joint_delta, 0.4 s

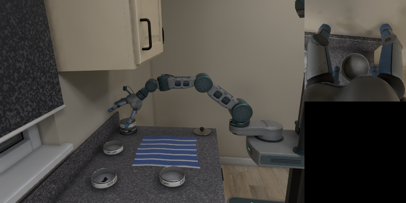R joints -7 1 43 55 -1 33 135, 912 93 116, 75 9 -66, -38 -75 -53, 160, tips 0 -93 157, 94 0 158, 0 93 158, -93 0 158. Torso joints 532. Base. Camera 415 1273 572, 23 -93 -29, -97 -23 -6

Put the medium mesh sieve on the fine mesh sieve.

R487492444529499516499500i500500500m500500500r500500500 B500500500
